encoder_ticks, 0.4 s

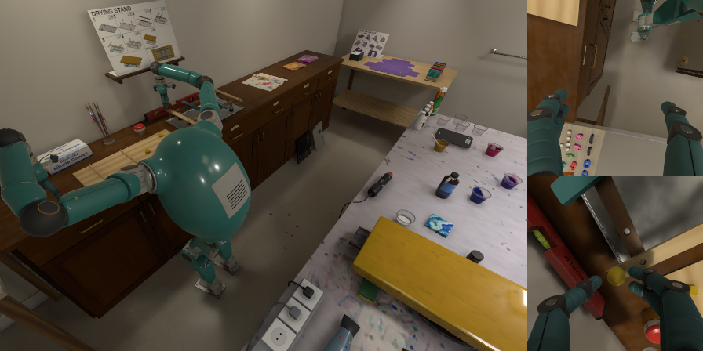R joints 109 79 -69 73 96 -99 -124, 582 -409 252, 6 -3 -100, -80 59 -6, 37, tips 0 -27 145, 12 27 147, -12 27 146. L joints 97 132 -47 122 -53 104 -155, 276 424 343, 1 0 -100, -100 0 -1, 126, tips 0 75 145, 12 -74 146, -12 -74 147. Torso joints 409. Base. Camera -685 609 1007, 35 -65 -67, -88 -48 0
3286,2949,1265,2877,3138,920,639,37,0,-27,145,12,27,147,-12,27,146,3151,3549,1519,3431,1448,3236,281,126,0,75,145,12,-74,146,-12,-74,147,409,0,0,2048

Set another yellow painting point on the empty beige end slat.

3332,2946,1298,2952,3164,849,730,38,0,-27,145,12,27,147,-12,27,146,3151,3549,1519,3431,1448,3236,281,126,0,75,145,12,-74,147,-12,-74,147,409,0,0,2048
